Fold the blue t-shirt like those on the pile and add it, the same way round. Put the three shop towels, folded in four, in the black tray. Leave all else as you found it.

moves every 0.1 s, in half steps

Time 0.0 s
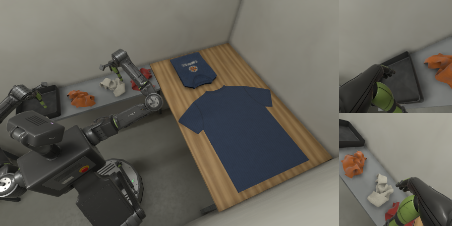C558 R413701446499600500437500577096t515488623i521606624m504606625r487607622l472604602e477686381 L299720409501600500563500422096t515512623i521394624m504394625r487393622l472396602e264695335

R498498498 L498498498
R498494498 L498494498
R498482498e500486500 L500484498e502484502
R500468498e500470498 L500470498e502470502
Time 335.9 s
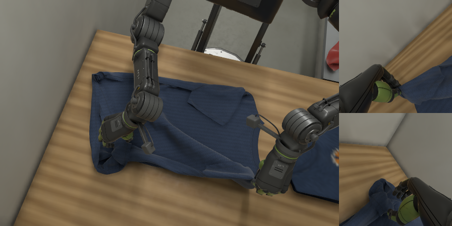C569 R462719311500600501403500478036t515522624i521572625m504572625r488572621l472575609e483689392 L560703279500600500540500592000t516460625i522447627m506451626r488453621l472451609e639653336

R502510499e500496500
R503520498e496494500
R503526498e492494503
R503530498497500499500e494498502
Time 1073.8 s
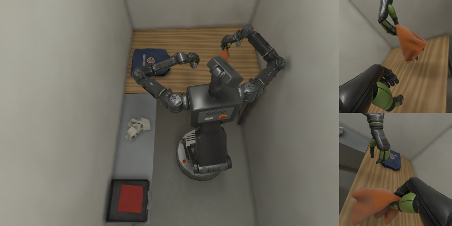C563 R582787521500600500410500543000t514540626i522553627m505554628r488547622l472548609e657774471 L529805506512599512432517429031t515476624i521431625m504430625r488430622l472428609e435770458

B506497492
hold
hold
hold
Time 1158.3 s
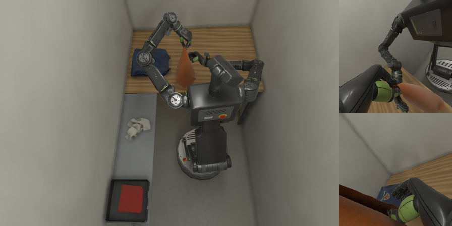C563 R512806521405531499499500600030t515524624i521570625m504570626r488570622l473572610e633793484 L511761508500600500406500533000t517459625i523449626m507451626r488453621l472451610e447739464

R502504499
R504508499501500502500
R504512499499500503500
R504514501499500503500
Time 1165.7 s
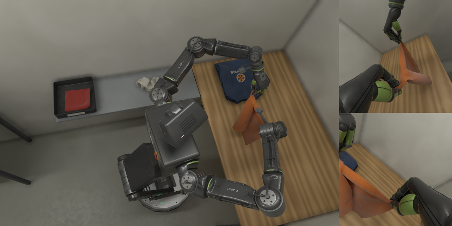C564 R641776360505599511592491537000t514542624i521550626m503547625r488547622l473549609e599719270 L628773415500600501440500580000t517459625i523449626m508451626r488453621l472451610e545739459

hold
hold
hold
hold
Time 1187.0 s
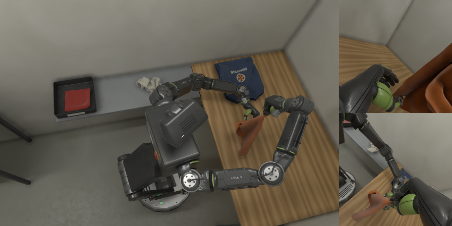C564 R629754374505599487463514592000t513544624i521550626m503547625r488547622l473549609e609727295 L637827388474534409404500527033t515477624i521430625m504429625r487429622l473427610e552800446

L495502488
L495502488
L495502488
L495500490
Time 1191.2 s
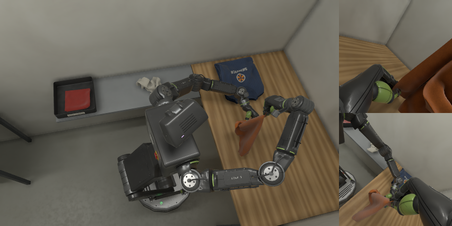C564 R629754374505599487463514592000t513544624i521550626m503547625r488547622l473549609e609727295 L637828385474534409404500527000t516459624i521451625m504453625r487453622l472451609e552801446

hold
hold
hold
hold
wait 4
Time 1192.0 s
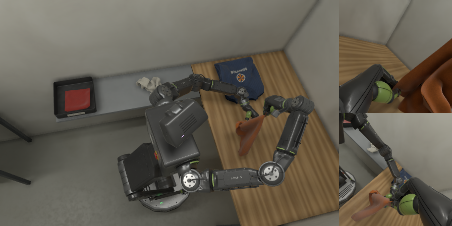C564 R629754374505599487463514592000t513544624i521550626m503547625r488547622l473549609e609727295 L637828385474534409404500527000t516459624i521451625m504453625r487453622l472451609e552801446

R504498498502500500500 L499492506504498498500
R510498495506502501500 L499486516510498497500
R515500493508502501500 L500480524514496497500
R519502490510502503500 L501476528516496497500
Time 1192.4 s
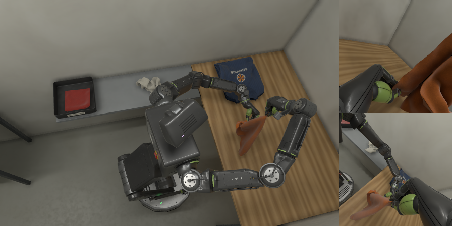C564 R632754373504600491464509593000t513544624i521550626m503547625r488547622l473549609e609729294 L637825389477541412403500525000t516459624i521451625m504453625r487453622l472451609e551799449

R523502490512504505500 L499472532518496496500
R527504488514504505500 L501470534520496494500
R527504488514504505500 L501470536520494494500
R525506488512504505500 L501468534520494496500
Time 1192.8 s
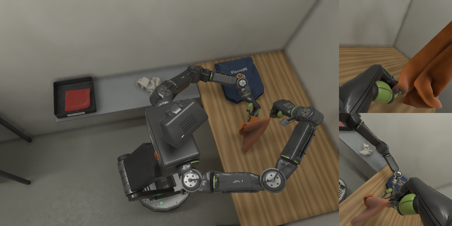C564 R638755372500600502466498594000t513543624i521550625m503547625r488547622l473549609e611733291 L638820397482554418402500521000t516459624i521451625m504453625r487453622l472451609e549792454

R525506488514504503500 L503466532520496496500
R523508486514504503500e504516482 L503466530520496494500
R523508484514504505500 L503466528522496494500
R523506486514504505500 L502466526522494496500
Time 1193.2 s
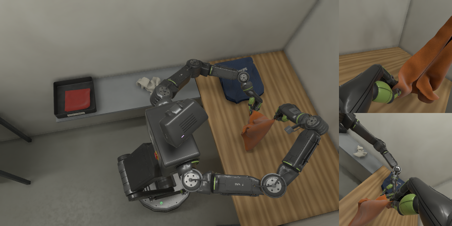C564 R643757370497599511469489594000t513543624i521550625m503547625r488547622l473549609e612737286 L639815403486565425402500519000t516459624i521450625m504453625r487453622l472451609e547784459

R521508486512504505500 L504464524522494496500
R519510486512502503500 L504464522522494496500
R521510486510502503500 L504464520522494498500
R521510484510502503500 L506464520524494500500
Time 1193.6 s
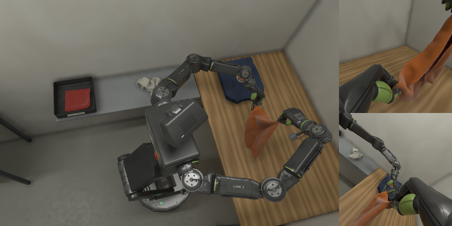C564 R648759367494598521472479594000t513543624i521550625m503547625r488547622l473549609e613741283 L641807410491578438401500514000t516459624i521450625m504453625r487453622l472451609e547776461

R519512484510502503500 L506462520524494498500
R519514484510504501500 L506462518524494498500
R519514484510504501500 L504460518524494498500
R517514484510502503500 L503460516524494500500
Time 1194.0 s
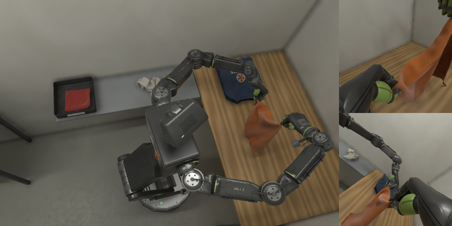C564 R653763364493596528474471592000t513543624i521550625m503547625r488547622l473549609e614746280 L643800414495588452400499509000t516459624i521450625m504454625r487453622l472451609e548767462

R517516484510502503500 L506460518524494498500
R517516484510502503500 L507460515524494498500e509458491
R517518484510502503500 L505458516524494498500e511452489
R517518484510502501500 L505458514524494500500
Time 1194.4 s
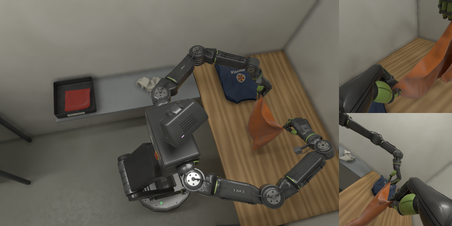C564 R657767361491593535476464590000t513543624i521550625m503547625r488547622l473549609e615750278 L645792419497595469400499504000t516459624i521450626m504454625r487453622l472451609e549757461

R516520482510504501500 L505460512524494500500m501509495
R514518483510504503500 L507458511524494498500
R512522483510502503500 L507456511524494498500
R512522483510502503500 L507456509522494498500
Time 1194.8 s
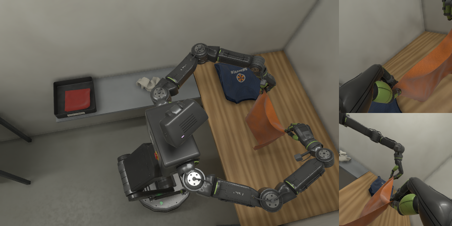C564 R661771358490590543479456587000t513543624i521550625m503547625r488547622l473549609e615756275 L647783422499599486400499500000t516459624i521450626m505453625r487453622l472451609e552749457

R512520483510502501500 L507460507522494498500
R511518485508502501500 L505464506520496498500
R507514487506502501500 L502470504516496499500
R503510492504502502500 L502478504512496499500
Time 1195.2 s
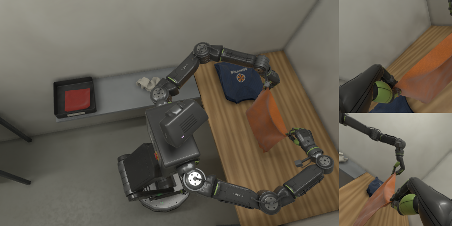C564 R664775355490587547481451585000t513543624i521550625m503547625r488547622l473549609e615760273 L648777423501600498400500497000t517459624i521450626m505454625r487453622l472451609e554743454

R500504496 L500486502
L498494500502500500500
hold
hold
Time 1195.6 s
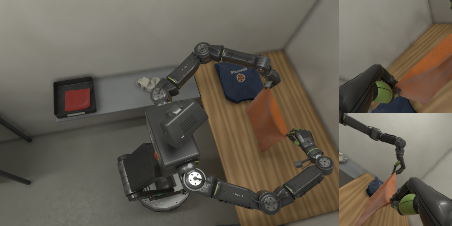C564 R664776355490587548481451585000t513543624i521550625m503547625r488547622l473549609e614761273 L649776424500600501400500496000t517459624i521450626m505454625r487453622l472451609e554742453

hold
hold
R494498503 L496498500
hold
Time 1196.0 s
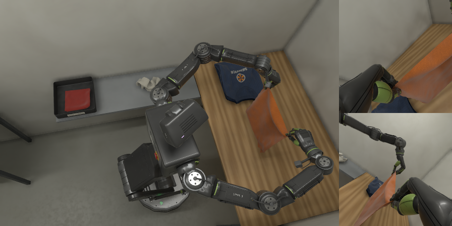C564 R664776355490587548481451585000t513543624i521550625m503547625r488547622l473549609e614761273 L649776424500600501400501496000t517459624i521450626m505454625r487453622l472451609e554742453

hold
hold
hold
hold
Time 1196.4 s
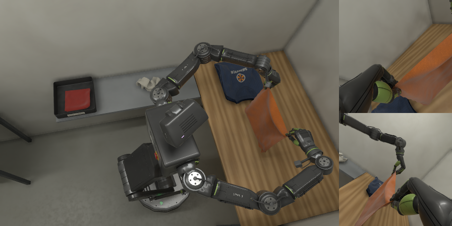C564 R664776355490587548481451585000t513543624i521550625m503547625r488547622l473549609e614761273 L649776424501600501400501496000t517459624i521450626m505454625r487453622l472451609e554742453

hold
hold
hold
hold
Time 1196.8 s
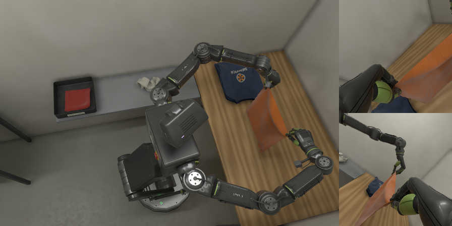C564 R664776355490587548481451585000t513543624i521550625m503547625r488547622l473549609e614761273 L649776424501600501400501496000t517459624i521450626m505454625r487453622l472451609e554742453

hold
hold
hold
hold
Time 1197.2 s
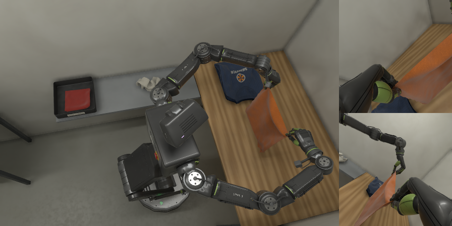C564 R664776355490587548481451585000t513543624i521550625m503547625r488547622l473549609e614761273 L649776424501600501400501496000t517459624i521450626m505454625r487453622l472451609e554742453

hold
hold
hold
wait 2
R508502501502500496500 L508504503500500496500
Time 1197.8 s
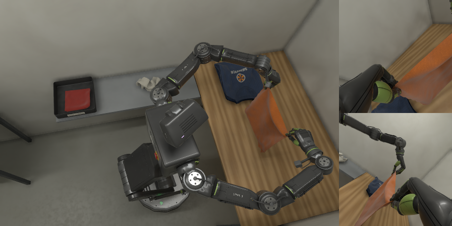C564 R664776355490587548481451585000t513543624i521550625m503547625r488547622l473549609e614761273 L649776424501600501400501496000t517459624i521450626m505454625r487453622l472451609e554742453

R520506504501500494500 L522508504499500494500
R531512505499502490500 L533514505501500492500
R535518507499502488500 L537518507501500488500
R535522505499504486500 L535524507501500486500e511516493
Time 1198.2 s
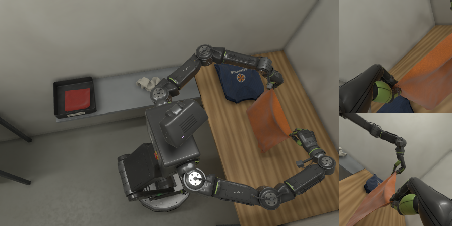C564 R671779356496587548479452585000t513543624i521550625m503547625r488547622l473549609e616761279 L656779425507600501400507496000t517459624i521450626m505454625r487453622l472451609e557745451

R531524505498504482500 L531526505501500484500
R522526504498504482500 L524526504500500482500
R516528501498504482500 L518528502500500482500
R508530501498504482500 L510532503501500484500
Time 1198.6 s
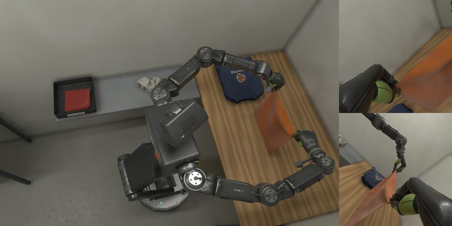C564 R677785357508588547475456586000t513543624i521550625m503547625r488547622l473549609e616763281 L662785426518598501402519496000t516459624i521450626m505454625r487453622l472451609e557749452

R502530500497502484500 L504532502499500486500
R494534499495500488500 L494536499499500490500
R486534499493498495500 L486536497499500494500
R476534498494498497500 L476536496
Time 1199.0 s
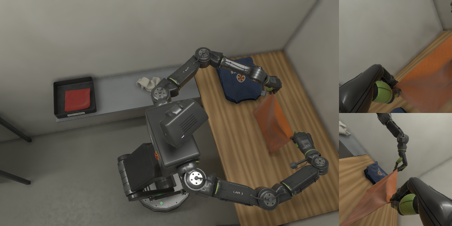C564 R677793356515588544472461588000t513543624i521550625m503547625r488547622l473549609e616767277 L663793425526597501403526496000t516459624i521450626m505454625r487453622l472451609e555754455

R470530497494498499500 L470532497
R463526493494496499500 L465526493
R459522494496496498500e491504471 L461520491e483504516
R459518492494496501500 L459520490e481502516
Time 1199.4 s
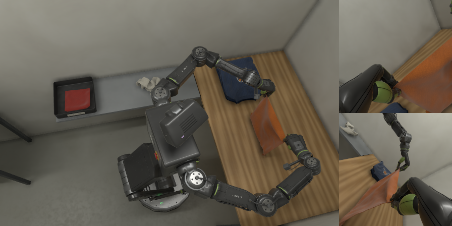C564 R670799355516590541469465589000t513543624i521550625m503547625r488547622l473549609e613769270 L656799424526597501404526496000t516459624i521450626m505454625r487453622l472451609e551757459

R459516492492496501500 L457520492
R459518494488494503500 L457520492500500498500
R459518496485492507500 L459520492
R461518495483492510500 L459520492500500498500
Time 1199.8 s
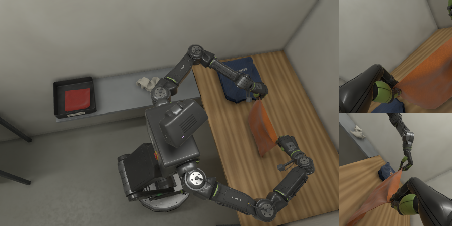C564 R662804353511593534467472590000t513543624i521550625m503547625r488547622l473549609e612769266 L647804422527596501404527496000t516459624i521450626m505454625r487453622l472451609e546759463

R461518495483492510500 L459520494500500496500
R461518493483490508500 L459522492500500496500
R461520495483490508500 L461522491500500496500
R463520495483492508500 L461522491
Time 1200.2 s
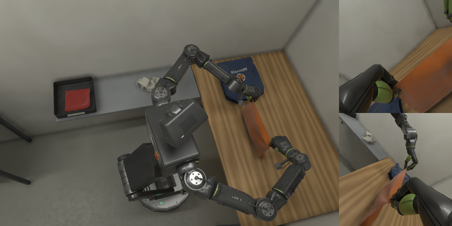C564 R654809352504598522462481591000t513544624i521550625m503547625r488547622l473549609e612768267 L639809420530595501405530496000t516459624i521450625m505454625r487453622l472451609e540763467

R463520495485492507500 L461522491
R463522495485490507500e503494510 L461522493e485508509
R463524495484490505500 L463524493
R465522495484490505500 L463524491
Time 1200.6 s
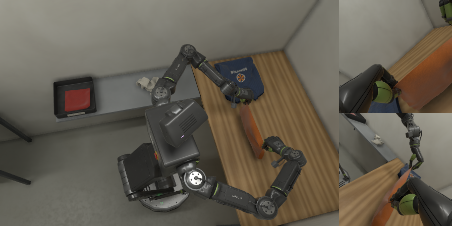C564 R646814350498599510457490590000t513544624i521550625m503548625r488547622l473549609e613767268 L631814419531595501405531496000t516459624i521450625m505454625r487453622l472451609e536765469

R463526495482490506500 L463526491
R463526495484490505500 L465526493
R465526495484490505500 L465528493
R465526495484490505500 L463526491
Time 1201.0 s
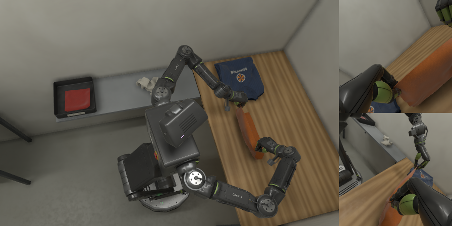C564 R639820349493600498451498587000t513544624i521550625m503548626r488547622l473549609e613768270 L624820417530595501405530496000t516459624i521450625m505454625r487453622l472451609e532770471

R465526495484492503500 L463526491
R465526493488494503500 L465528493
R465528493494496503500e500502498 L467528493
R467528493e497504490 L467528491500500502500e490510503
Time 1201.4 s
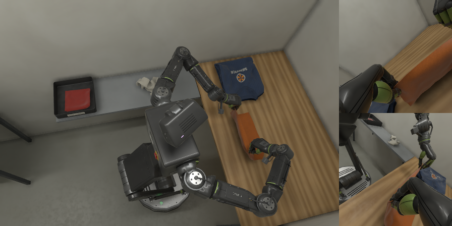C564 R632826347491599489446504584000t513544624i521550625m503548626r488547622l473549609e613769270 L617827416530595501405530496000t516459624i521450625m505454625r487453622l472451609e529774472

R467526493 L467526491500500504500
R467528491 L467526493500500504500
R467530491 L467530493
R469526495 L469528495500500502500
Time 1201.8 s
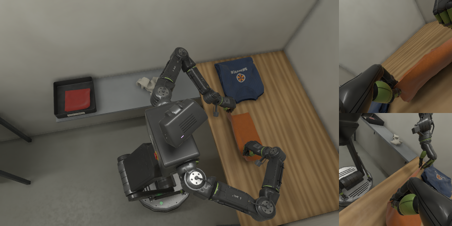C564 R625833346491599489446504584000t513544624i521550625m503548626r488547622l473549609e612771266 L610833414528596501404528496000t516459624i521450626m505454625r487453622l472451609e526776472

R473522494 L473524494500502504500
R477518494 L479518494
R484514495 L484512495
L490506497
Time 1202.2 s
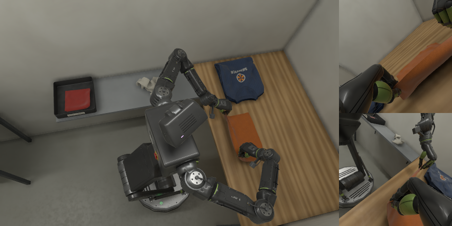C564 R620837345491599489446504584000t513544624i521550625m503548626r488547622l473549609e611773264 L605838413526597501404526497000t516459624i521450626m505454625r487453622l472451609e524779472

R496502498498500500500
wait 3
L498498500
hold
R500498498
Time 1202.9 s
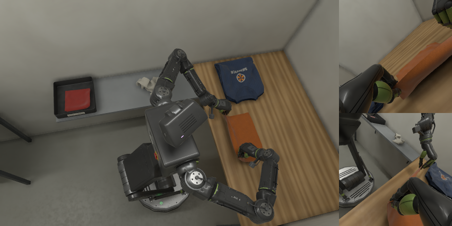C564 R620838345491599489446505584000t513544624i521550625m503548626r488547622l473549609e611773265 L605838413526597501404526497000t516459624i521450626m505454625r487453622l472451609e524779472

hold
hold
hold
R506498499502500500500 L506498499498498504500
R512498499504502500500 L514498503499498508500
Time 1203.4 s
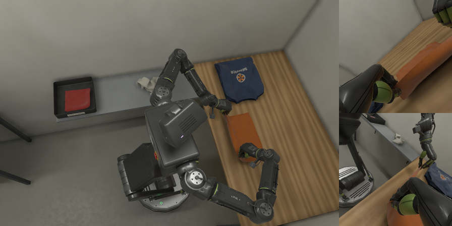C564 R621838345491599490447504584000t513544624i521550625m503548626r488547622l473549609e611773265 L606838413524597501403524496000t516459624i521450626m505454625r487453622l472451609e525779472

R520498500504504500500 L524496504501500510500
R526498502506504499500 L528496503499500512500
R530498503506504499500 L533496505499500514500e537476489
R532498503508506499500 L537496507499500516500
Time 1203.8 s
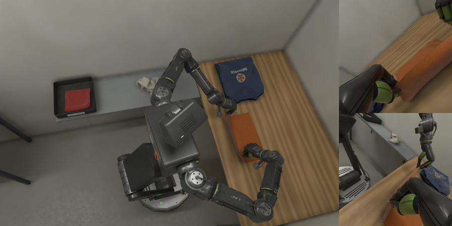C564 R627838346491599494450501586000t513544624i521550625m503548626r488547622l473549609e611774265 L612838414514599500401514496000t516459624i521450626m505454625r487453622l472451609e531775470

R534498503508506499500 L539496507500500518500
R534498501508506499500 L537498507500500518500
R534498503510506499500 L535498507499500516500
R534500503512508499500 L535498507499500512500
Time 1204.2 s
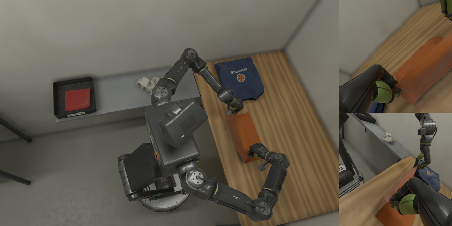C564 R635838347491600501454494589000t513544624i521550625m503548626r488547622l473549609e611776266 L620838416501600500400501496000t517459624i521450626m505454625r487453622l472451609e539771467

R532504501514510497500e500508502 L535500507499500512500
R532506501514512497500 L537504507499500512500
R534508501514512497500 L537508507501500512500
R532510503514510499500 L535510507501500510500
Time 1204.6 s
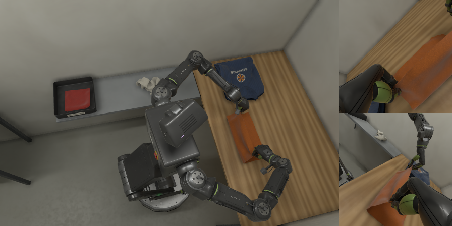C564 R643840348493599512461486591000t513544624i521550625m503548626r488547622l473549609e611779266 L628840417492600499400492496000t517458624i521450626m505453625r487453622l472451609e547770462

R532512503514510499500 L533512509499500510500e536500473
R532514503514510497500 L533514509499500512500e535500471
R530514503514510497500 L533514507501500512500e539504466
R526516504514510499500 L531514505501500510500
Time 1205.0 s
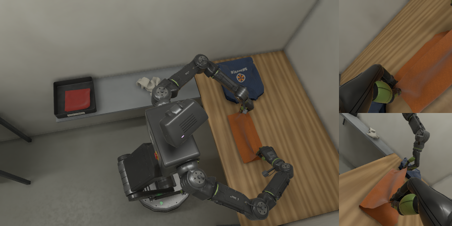C564 R651843349495597523468477592000t513544624i521550625m503547625r488547622l473549609e610784268 L636844419483599499402483496000t517458624i521450626m505453625r487453622l472451609e554770456

R526516504512510499500 L529514507501500508500
R526516504512508497500 L527516508499500508500
R524520504512508497500 L525520508499500508500
R524522504512508497500 L527522506501500508500
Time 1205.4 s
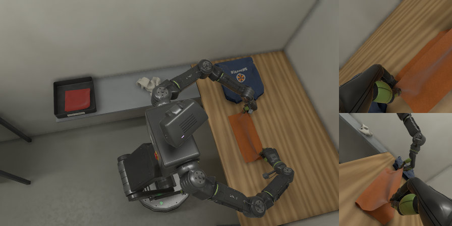C564 R657848350498595532473469591000t513544624i521550625m503547625r488547622l473549609e609789270 L642848420476597498403476496000t517458624i522450626m505453625r487453622l472451609e560773450

R524524502510508497500 L527524506501500506500
R522524502510508499500 L525524506501500506500
R518524502510506499500 L521522506501500506500
R516522505510506497500 L518522504501500506500
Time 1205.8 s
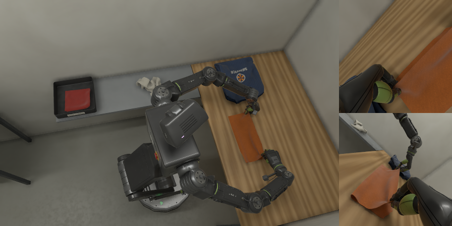C564 R662854351500592539477462590000t513543624i521550625m503547625r488547622l473549609e609794275 L647854421471596498404471496000t517458624i522449626m505453625r487453622l472451609e566778441

R512518503508506497500 L514518505500500504500
R508512501 L508512503500500504500
R502506502502502500500 L502504502
hold
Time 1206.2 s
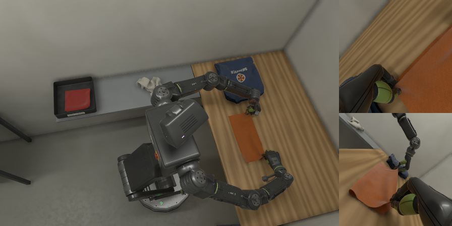C564 R664856351502591542479459589000t513543624i521550625m503547625r488547622l473549609e609797279 L649856422469595498405468496000t517458624i522449626m505453625r487453622l472451609e569781435

hold
R496496500
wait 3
R496494502
L496498500
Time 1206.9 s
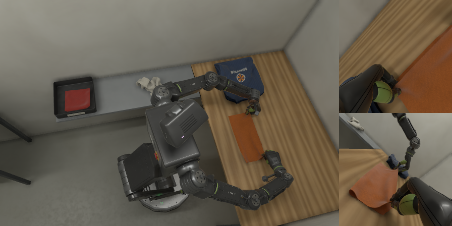C564 R664856351502591542479459589000t513543624i521550625m503547625r488547622l473549609e609797279 L649856422469595498405469496000t517458624i522449626m505453625r487453622l472451609e569781435

hold
hold
hold
R498500500500500498500 L498500500500500498500
R500504500502500496500 L500504502500500496500
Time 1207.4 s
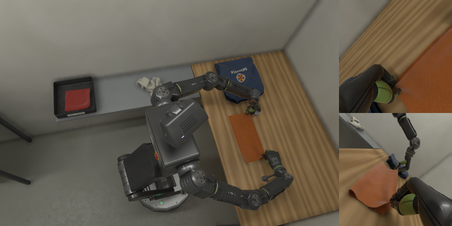C564 R664856351503591542479460589000t513543624i521550625m503547625r488547622l473549609e609797279 L650857422470595498405470496000t517458624i522449626m505453625r487453622l472451609e569781435

R502510502501500492500 L502510502501500494500
R502514502501502490500 L504512502501500494500
R504516502501502490500 L504514502499500492500
R504514500501500492500 L504512504499500492500
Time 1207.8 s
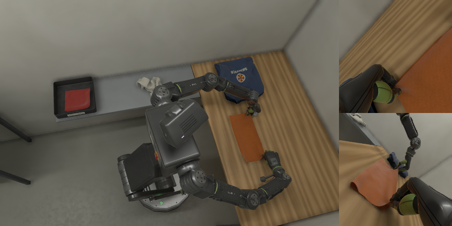C564 R666860352508590543477460589000t513544624i521550625m503547625r488547622l473549609e608799280 L651860422474597499404474496000t517458624i522450626m505453625r487453622l472451609e568783435

R502510502501500492500 L504510504501500494500
R500506502 L502506502501500494500
R500502500
hold
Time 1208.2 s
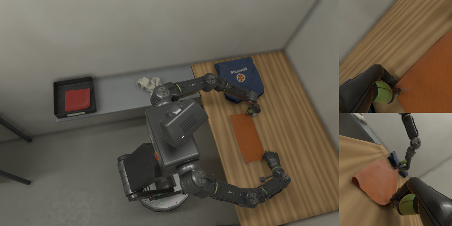C564 R667862352511589543476460588000t513544624i521550625m503547625r488547622l473549609e608800282 L653862422478597499403478496000t517458624i522450626m505453625r487453622l472451609e568784435

R496496500500500498500 L496498500
hold
hold
hold
Rt506532482i498480490 Lt503468483r500499500
